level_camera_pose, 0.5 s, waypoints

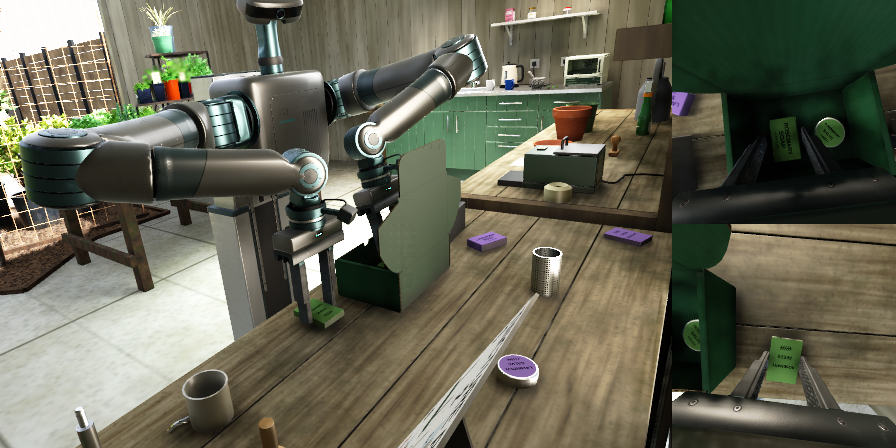R -73 423 724, 0 100 0, -66 0 -75, 53. L 98 409 886, 21 97 -16, -61 0 -79, 63. Base. Camera 449, -3 34 94, 100 9 0
R482606431500600500434500425053 L525602471521597484439500421063 B500500500

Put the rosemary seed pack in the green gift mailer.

R482588436500600500467500406042 L530582479521596484440500420063
